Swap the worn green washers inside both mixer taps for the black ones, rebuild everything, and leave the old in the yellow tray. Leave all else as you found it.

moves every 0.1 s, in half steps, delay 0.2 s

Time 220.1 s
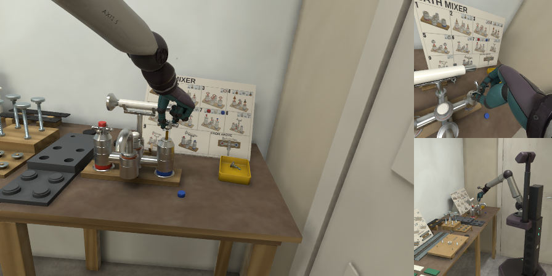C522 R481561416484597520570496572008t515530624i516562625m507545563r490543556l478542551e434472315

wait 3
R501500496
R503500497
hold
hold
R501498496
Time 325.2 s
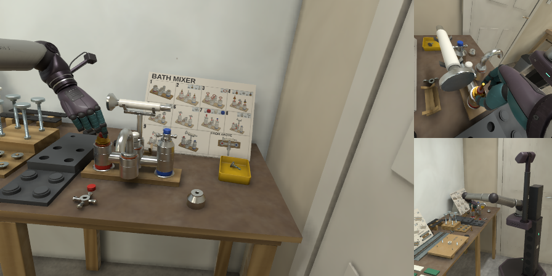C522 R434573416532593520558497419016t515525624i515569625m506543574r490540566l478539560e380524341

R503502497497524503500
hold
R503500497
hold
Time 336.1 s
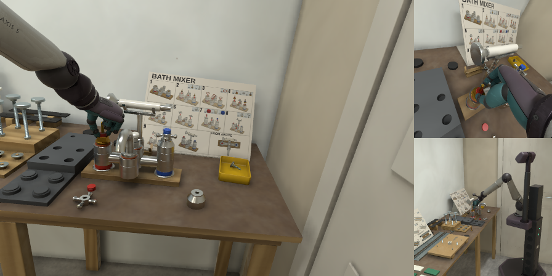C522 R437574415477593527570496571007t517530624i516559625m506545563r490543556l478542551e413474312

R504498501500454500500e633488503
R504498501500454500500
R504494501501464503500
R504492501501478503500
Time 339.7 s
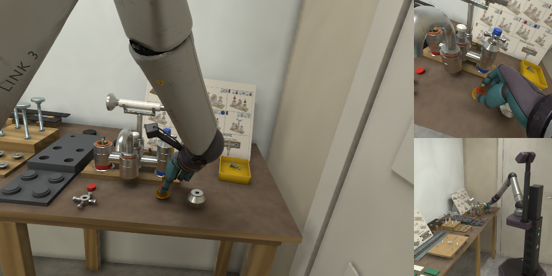C522 R484596392464593505505496600007t515531624i516560625m506545563r490543556l478542551e478483311

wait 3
R499498497t503516495i502485495
hold
hold
R499500497t501508498i501492498
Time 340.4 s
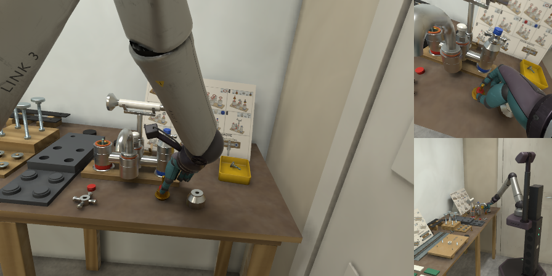C522 R484596392464593505505496600007t515531624i516561625m506545563r490543556l478542551e478483311

Rt499500500i501500500
Rt500498500i500502500
Rt500496500i500504500
Rt500492500i499509500m500500502r500499502l500499501
Rt500492500m500498506r500500504l500500503
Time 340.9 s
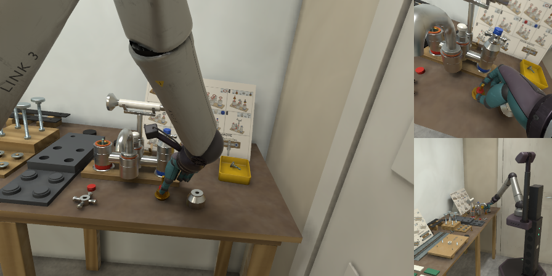C522 R484597392464593505505496600010t515529624i516563626m506545563r490543556l478542551e478483311

Rt500496500m500500506r500499504l500499504
Rm500500506r500497504
R500480500m500500505r500497504l501497504
R500450500m500500502r500499505l501498503
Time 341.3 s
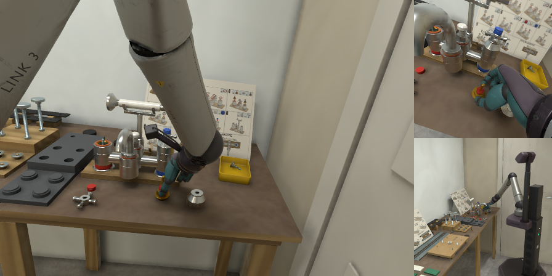C522 R484597392464593505505496600021t515522624i515571626m506544569r490542560l478541555e479483311

R497416497501500498500m500500502l501499503
R492390493501502498500r500500502
R480376484501506498500r500500501l500500501
R466372475499516497500m500499501l500500501
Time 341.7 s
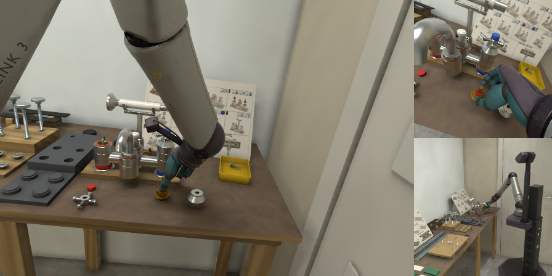C522 R484589392464593505505496600020t515522624i515571626m506544573r490540565l479539559e472478308

R453370464499524497500
R443372458499528496500
R434376460499530496500
R422386470499532496500
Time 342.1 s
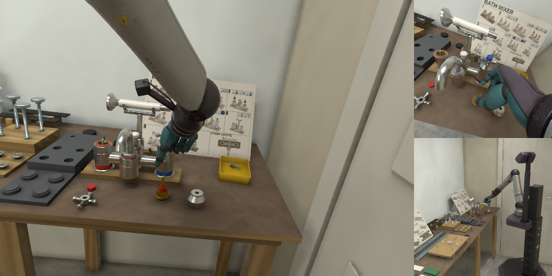C522 R479569388466594508513496599020t515522624i515571626m506543574r490540566l479539560e455468296

R405408492498532495500
R390438518498532495500
R385474542498530495500
R394502560499530497500
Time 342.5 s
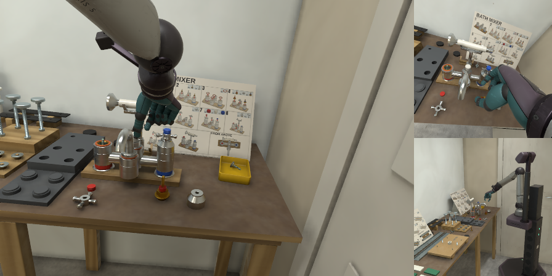C522 R467553384471595513530496595020t515522624i515571626m506543574r490540566l479539560e438464282

R408524569499528497500
R421542578501528498500
R430556583501526496500e500510591
R436568590501528496500
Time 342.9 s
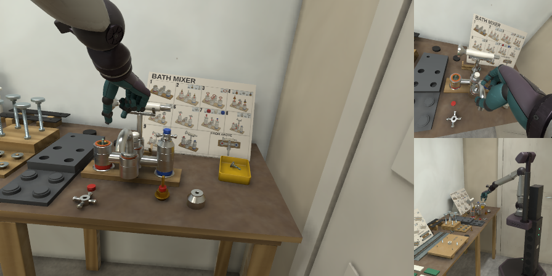C522 R451553393475596515544497590020t515522624i515571626m506543574r490540566l479539560e438464284

R437576592499528496500
R444572586499526496500
R452562574499522496500
R469542551501516496500
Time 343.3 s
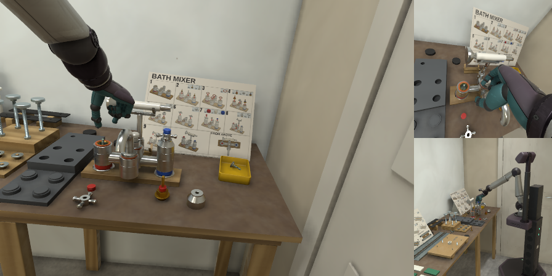C522 R441564407479596517557497582020t515522624i515571626m506543574r490540566l479539560e434467302

hold
hold
hold
hold
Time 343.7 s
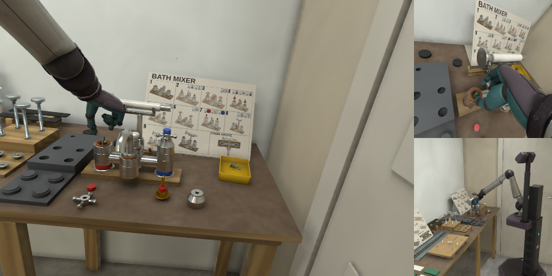C522 R436570416483597519563496577020t515522624i515571626m506543574r490540566l479539560e427471311

hold
hold
hold
R503498497
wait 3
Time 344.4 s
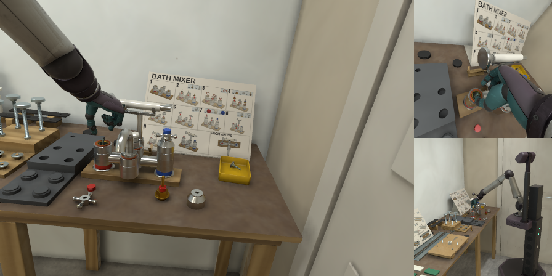C522 R436571416483597519563496577020t515522624i515571626m506543574r490540566l479539560e427471311

R501506496t500503500i500495499
R501516496t500510500i500494499
R501524496
R501526498t500503500i500497500
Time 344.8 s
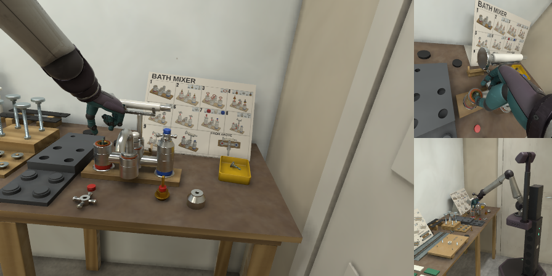C522 R436571416483597519563496577014t515526624i516568625m507543574r490540566l479539560e427471311

R501524498t500503500i500497500
R501520498
R501518498i500497500
R501514498t500499500i500499500
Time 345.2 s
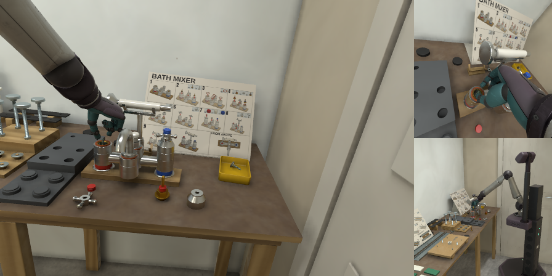C522 R436576416483597519563496577007t515532624i516564625m507543574r490540566l479539560e425472314

R501510498t500504499i500497499l500500499
R501508496t500501500i500498500l501500500
Rt500505499i500496499r500500499l500500499
Rt501510497i501491497m500500497r500500497l500501498
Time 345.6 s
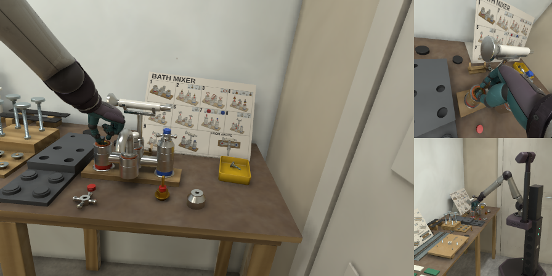C522 R436578416483597519563496577003t515534624i516561625m507543574r490540566l479539559e424473315

Rt500498501i500500501m500500501r500500501l500500501
R503498499t500501500i500499500m500501500r500500501l500500501
Rt500506498i501494498m500500498r500501498l500500498
Rt500496501i500502501m500500501r500500501l501500500
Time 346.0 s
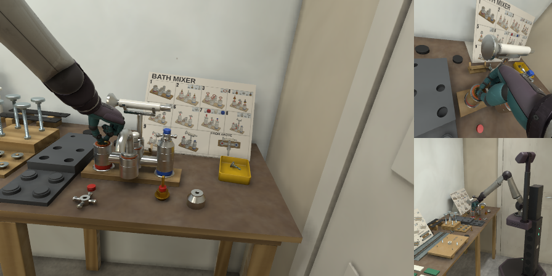C522 R436578416483597519563496577000t515536624i516559625m507543574r490540566l479539559e424473315

R501498498r500500501l501500501
Rt500493502i499505502l500500502
Rt499498500i499502500
Rt499506500i500494500
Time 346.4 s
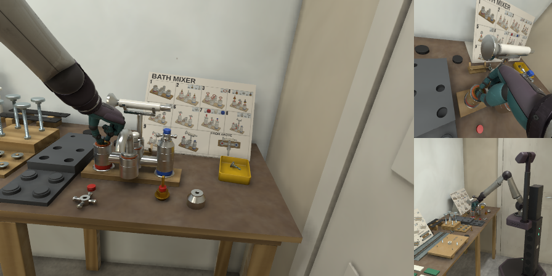C522 R436578416483597519563496577004t515533625i516561626m507543574r490540566l479539560e424473315

Rt500507500i501494500
Ri501494500
Rt501508499i501494499
R501496498t500503499i500496499
R501476496t501507497i501493497m500500498r500500499l501500499
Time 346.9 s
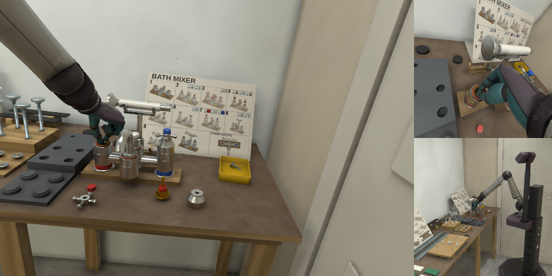C522 R436578416483597519563496577000t515537625i516556626m507543574r490540566l478539560e424473315

R503450497t501512496i502489496m500500497r500500497l501500497
R511424493t501513495i502488495m500500497
R528408487t501512496m500500497r500500497l501500497
R566406470m500500497r500500497l501500497
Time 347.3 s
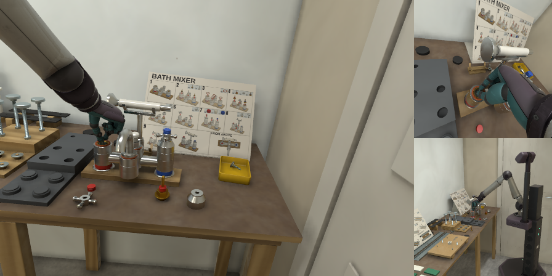C522 R436574416483597519563496577000t515539624i516555626m507543572r490540564l479539558e426471312

R605408455m500500497r500500497
R638416445
R655426445i502489496m500500497r500500497l500500498
R666438457
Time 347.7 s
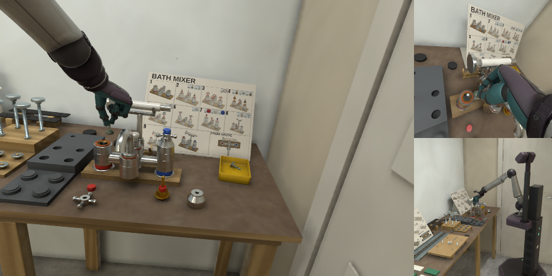C522 R447560412483597520564496577000t514539624i516554625m507543569r491540560l480539555e435467300

R675452473500500500500m500500497l500501498
R681468492m500500497r499501498
R685484506
R683504522
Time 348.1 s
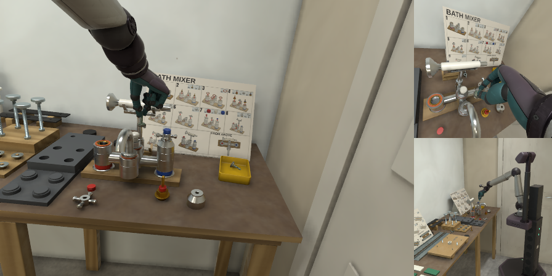C522 R472551406482597519564496577000t514539624i516554625m507544565r491540558l479540552e443466296

R677526533m500501499r500502499l500501499
R666554546
R653578554
R636600565
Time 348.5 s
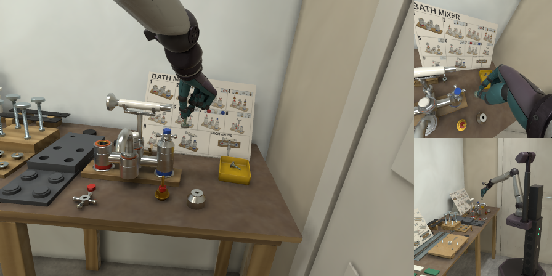C522 R500552409482597519563497577000t514539624i516554625m507544563r490542556l479541551e457472306

R622614569
R612624574
R602626572
R588612563
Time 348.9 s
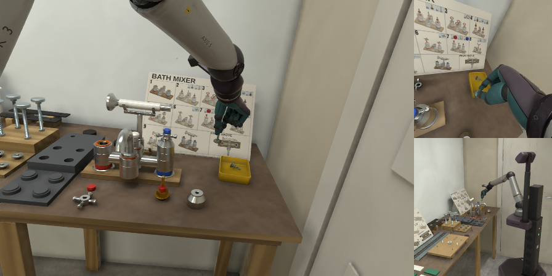C522 R522567420482597519563497577000t514539624i516554625m507545563r490542556l479541551e475485319

R571592551
R544558532
R521530518
hold
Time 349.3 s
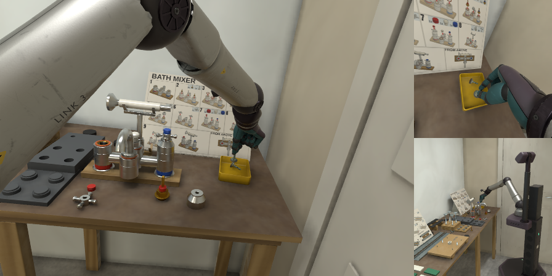C522 R536584429482597519563497577000t514539624i516554625m507545563r490542556l479541551e485502329

hold
hold
Rt503512496l500501500
hold
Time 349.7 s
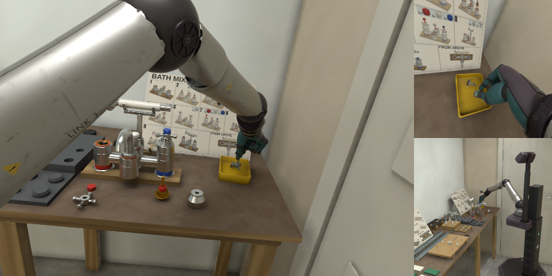C522 R538586431482597519564496577000t514539624i516554625m507545563r490542556l479541551e486503330

hold
R496498499
hold
R496498499
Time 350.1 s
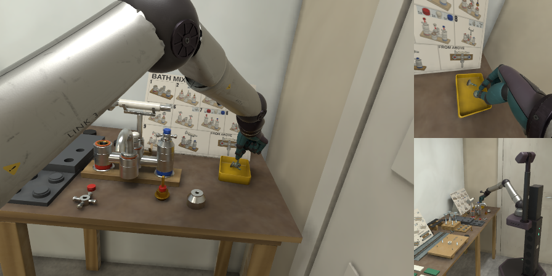C522 R538586431483597519564496577000t515539624i516554625m507545563r490543556l478542551e486503330

hold
hold
R499504497
R499512497
R499522497
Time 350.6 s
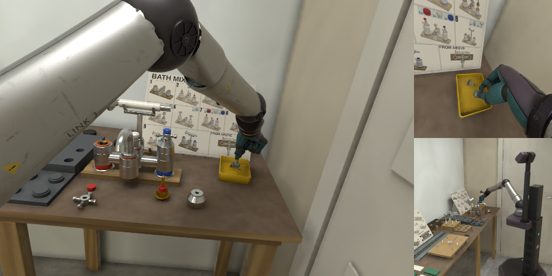C522 R537586431483597519564496577000t515539624i516554625m507545563r490543556l478542551e486503330

R499528497
R499532497
R499532497
R499530497
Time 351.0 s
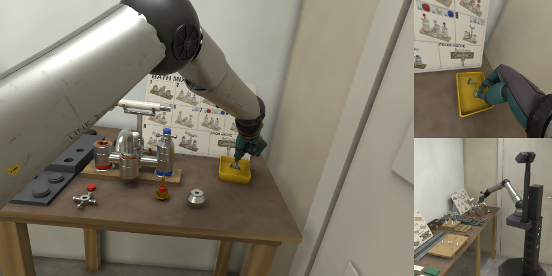C522 R537590431482597519564496577000t515539624i516554625m507545563r490543556l478542551e487505331

R498524499
R498516499
hold
hold
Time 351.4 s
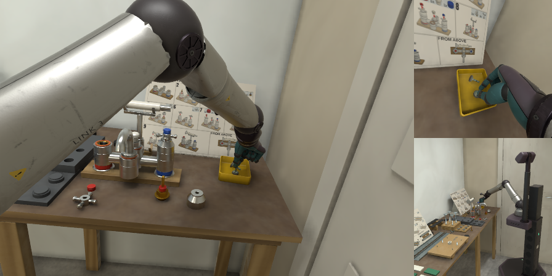C522 R537595431482597519564496577000t515539624i516554625m507545563r490543556l478542551e488507331

hold
Rt501509497i501491497
Rt500503499i500497499
Rt500499500i500501500
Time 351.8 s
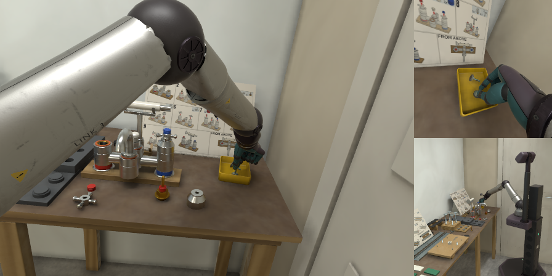C522 R537595431483597519564496577000t515539624i516555625m507545563r490543556l478542551e488507332

R501498498t500497500i500503500
Rt501495500i500505500
Rt500492500i499508500m500500502r500499502l501498502
Rt500495500i499506500m500499507r500498506l500499503
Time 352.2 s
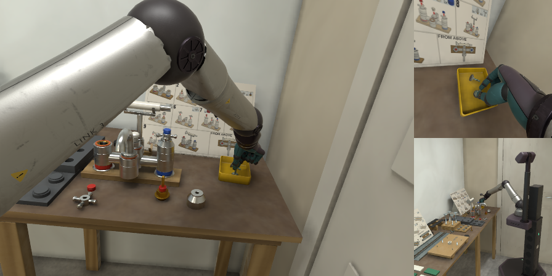C522 R537595431483597519564496577001t515535624i516558626m507545563r490543556l478542551e488507332

Rm500499505r500500505l501498506
Rr500499503l500499504
Rm500499504r500500502
R498496499r500500502l500500502
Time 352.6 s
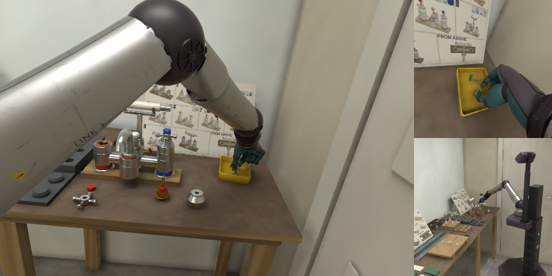C522 R537595431483597519564496577008t515530624i515564626m507544568r490541562l479540556e488507332

R498486499r500500502
R498474499m499500502r500500502
R499474497m499501502r500500502l500500501
R499482497r500500502
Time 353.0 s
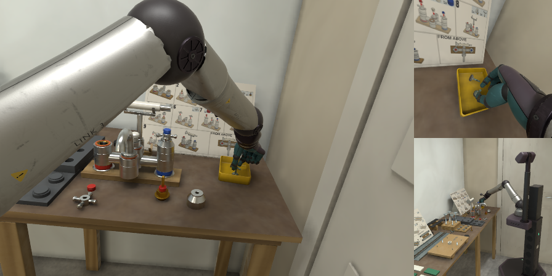C522 R537594431482597519564496577008t515530624i515564626m507542572r490541564l478540558e488506331

Rr500499501
Rl501500501
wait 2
R469476491t500494500i500506500
R435454481
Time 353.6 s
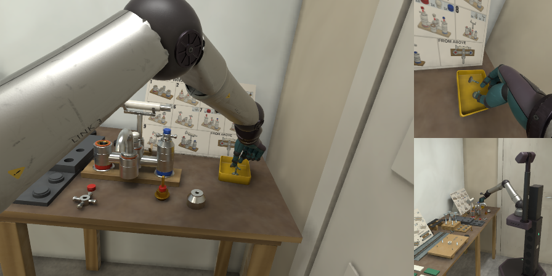C522 R537592431483597519564496577008t515530624i515564626m506543574r490540566l479539560e487505331

R396426471
R371410463
R357400460t500499500
R349396459
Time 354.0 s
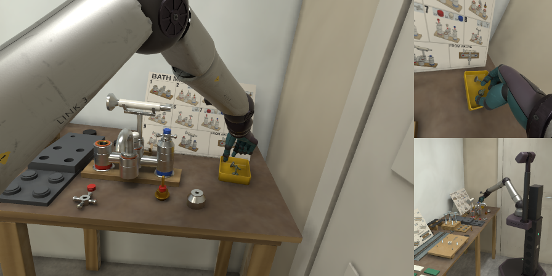C522 R525583428483596520564496577017t515525624i516570626m506543574r490540566l479539560e479494327

R347394458
R346396456
R342404455
R338416455
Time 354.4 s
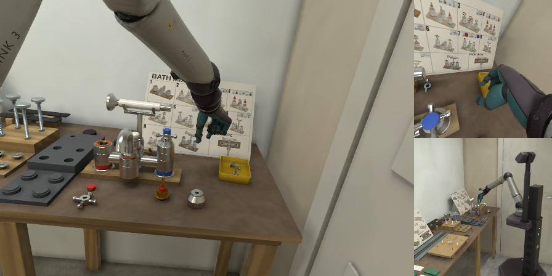C522 R501567422483597520564495577017t515524624i516570626m506543574r490540566l479539560e460478318

R330434452
R326452451
R323470450
R321484449
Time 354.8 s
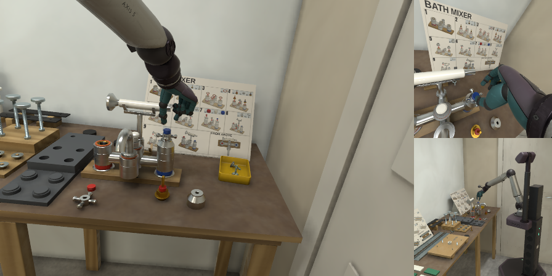C522 R476556415483597520564495577017t515524624i516570626m506543574r490540566l479539560e442469307

R318492450
R318498450
R318498450
R319502448
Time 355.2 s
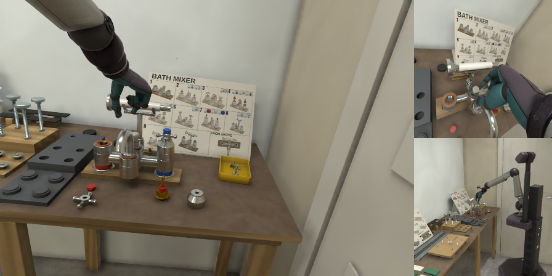C522 R447554407483597519564496577017t515524624i516570626m506543574r490540566l479539560e431466296

R321510449
R323520450
R326538451e471504509
R328554452
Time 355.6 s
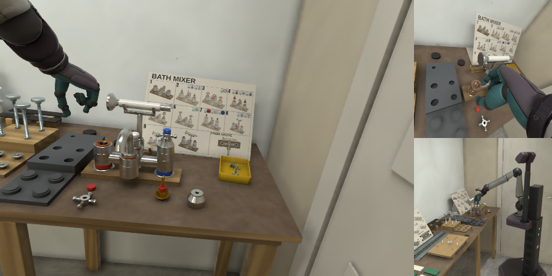C522 R419555400483597519564496577017t515524624i516570626m506543574r490540566l479539560e427465290

R334572454
R340584456
R344592455
R346596456
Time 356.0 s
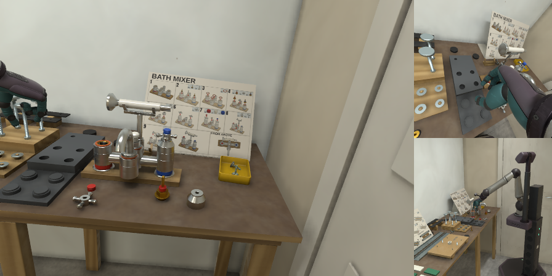C522 R393565393483597519564496577017t515524624i516570626m506543574r490540566l479539560e419467295

R348596457
R353592459
R373582463
R397566468
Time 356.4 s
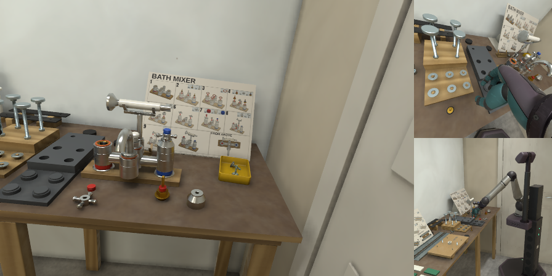C522 R369580387483597519564496577017t515524624i516570626m506543574r490540566l479539560e403474301

R435542479
hold
hold
hold
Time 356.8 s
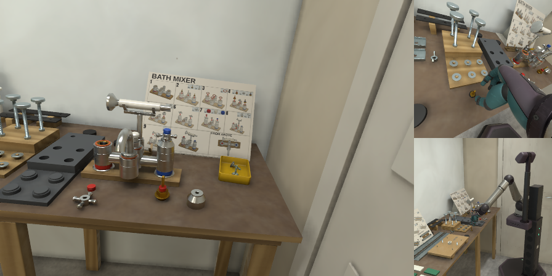C522 R355589383483597519564496577017t515524624i516570626m506543574r490540566l479539560e393479304

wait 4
R504498499
hold
hold
hold
